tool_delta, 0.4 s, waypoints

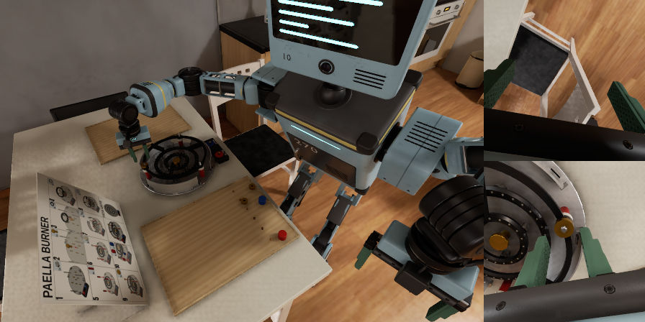R -402 682 734, 0 100 -1, -91 0 -41, 36. L 254 461 168, 0 100 0, 72 0 -69, 110. Base. Camera 815, -1 70 72, 100 1 0

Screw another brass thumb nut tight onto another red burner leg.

R500499498500500500500 L501500501500500500500 B500500500
